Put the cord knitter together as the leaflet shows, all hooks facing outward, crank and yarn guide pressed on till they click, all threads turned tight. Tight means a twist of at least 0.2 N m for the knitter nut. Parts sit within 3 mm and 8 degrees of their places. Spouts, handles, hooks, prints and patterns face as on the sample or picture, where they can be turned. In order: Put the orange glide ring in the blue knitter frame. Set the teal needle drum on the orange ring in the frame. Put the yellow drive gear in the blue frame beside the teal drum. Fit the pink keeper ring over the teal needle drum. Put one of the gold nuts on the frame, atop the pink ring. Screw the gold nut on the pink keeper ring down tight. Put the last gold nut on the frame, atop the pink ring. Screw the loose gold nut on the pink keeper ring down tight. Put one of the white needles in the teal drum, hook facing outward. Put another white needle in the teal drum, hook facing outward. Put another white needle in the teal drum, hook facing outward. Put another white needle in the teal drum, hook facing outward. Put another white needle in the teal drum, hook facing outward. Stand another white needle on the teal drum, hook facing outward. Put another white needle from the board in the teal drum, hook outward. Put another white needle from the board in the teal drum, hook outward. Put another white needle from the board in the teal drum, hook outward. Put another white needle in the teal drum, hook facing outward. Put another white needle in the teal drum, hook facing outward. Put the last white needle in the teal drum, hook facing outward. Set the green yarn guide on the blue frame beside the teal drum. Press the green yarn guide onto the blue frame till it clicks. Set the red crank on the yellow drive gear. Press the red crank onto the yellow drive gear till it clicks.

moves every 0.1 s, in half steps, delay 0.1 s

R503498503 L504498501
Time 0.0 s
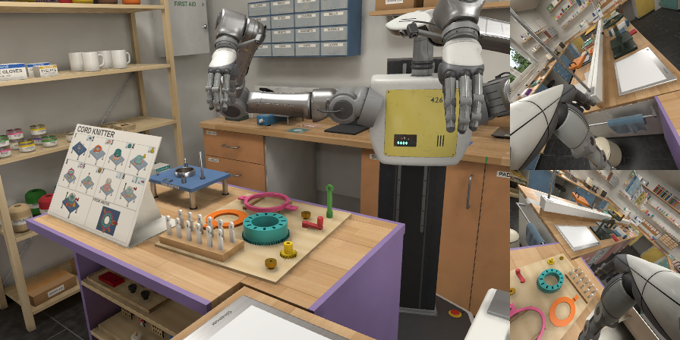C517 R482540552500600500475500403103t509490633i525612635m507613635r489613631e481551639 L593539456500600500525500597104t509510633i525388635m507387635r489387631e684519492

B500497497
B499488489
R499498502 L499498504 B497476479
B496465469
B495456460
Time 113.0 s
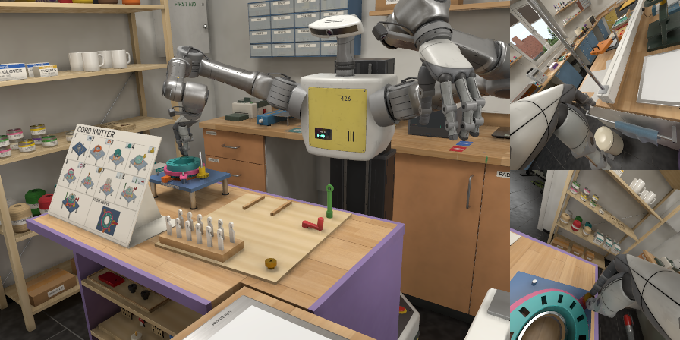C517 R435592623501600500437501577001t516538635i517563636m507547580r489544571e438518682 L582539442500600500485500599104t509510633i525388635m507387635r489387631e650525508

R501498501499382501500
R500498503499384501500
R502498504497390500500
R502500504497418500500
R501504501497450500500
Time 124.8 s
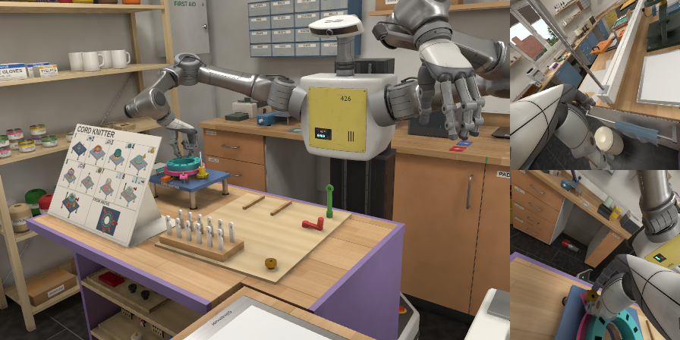C517 R435596623500600500578500563010t516533635i516570636m507547580r489544571e435525683 L582539442500600500485500599104t509510633i525388635m506387635r489387631e650525508

Rt505541480i506459479r500500497
Rt506545476i506457475m500500497r500500497
Rt507546474i509455473m500500497r500500497
Rt507546474m500500497r500500497
Rt506546474m500500497r500501497
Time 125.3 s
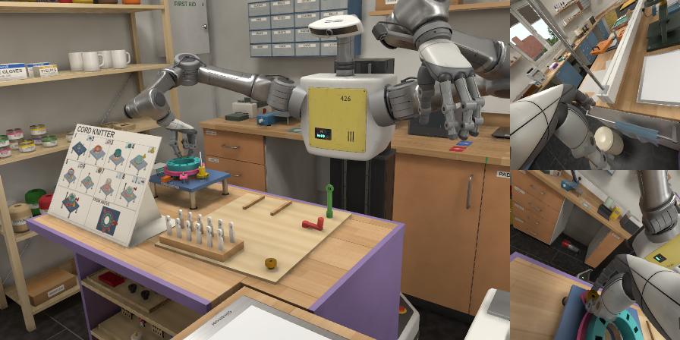C517 R435596623500600500578500563007t516534634i517569635m507548575r489544566e435525683 L582538442500600500485500599104t509510633i525388635m507387635r489387631e650525508

Rt506545475m500500497r500501497
R503498503500502500500t506545475m500500497r500501497
R503498503500512500500t506545475m500500497
R503498503500522500500t506545475m500500497r500501498
R503498503500532500500t506545475m500501498
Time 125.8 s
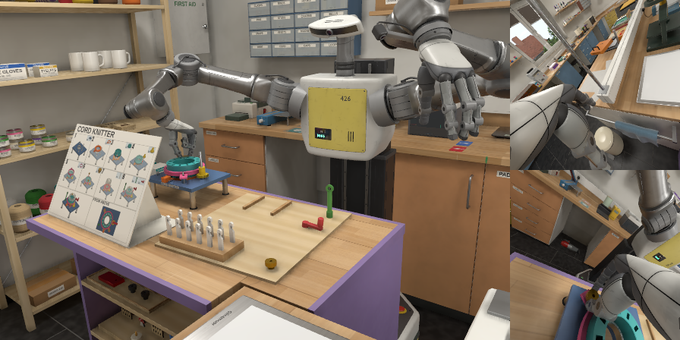C517 R435596623500600500580500560007t516535634i517569635m507548570r489545562e435525683 L582539442500600500485500599104t509510633i525388635m506387635r489387631e650525508

R503500503500540500500t506545475r500502499
R503500503500544500500t506545475
R503500503500544500500t506545475
R503500503500538500500t506545475
R503500503500530500500t506545475
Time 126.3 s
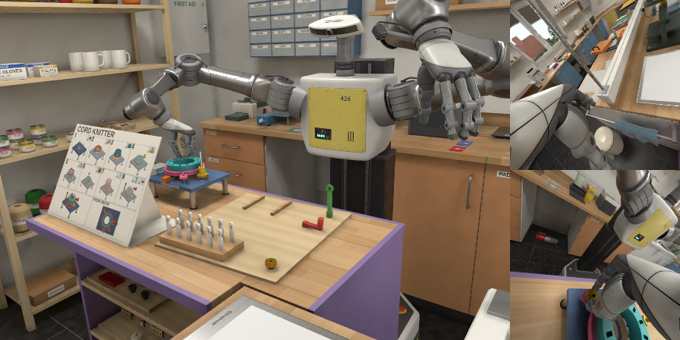C517 R435596623500600501595500530008t516535634i517569635m507549568r489547560e437526689 L582538442500600500485500599104t509510633i525388635m507387635r489387631e650525508

R504500501500518500500t506545475
Rt506545475
Rt506545475
Rt506546475
R503500503499504499500t506546475
R503500503499508499500t506546475
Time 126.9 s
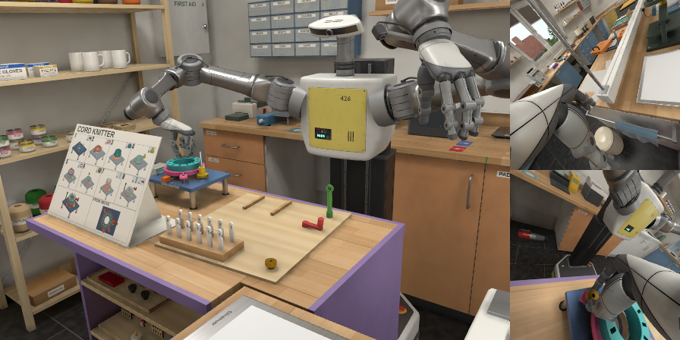C517 R435596623500600501598500517008t516534634i517569635m507549568r489547560e437526691 L582538442501600500485500599104t509510633i525388635m506387635r489387631e650525508

R503500503500512500500t506546475
R503500503500516500500t506546475
R503500500500516500500t506545475i509454474
Rt506546475
R503500503500506500500t506546475
